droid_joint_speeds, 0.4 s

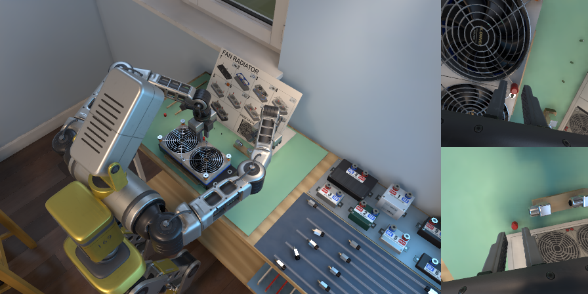R joints 87 13 -90 41 88 -87 30, 607 -152 850, 0 0 -100, 4 100 0, 24. L joints 104 19 -110 85 -75 76 150, 479 62 877, 0 0 -100, 100 -5 0, 24. Torso joints 336. Base. Camera -138 -571 1938, 46 41 -79, 66 -75 0

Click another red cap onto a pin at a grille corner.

[0.00, 0.00, 0.00, 0.00, 0.00, 0.00, 0.00, 0.78, 0.10, 0.16, 0.06, 0.07, 0.05, 0.12, -0.28, 0.78, 0.000, 0.000, 0.000, 0.000]
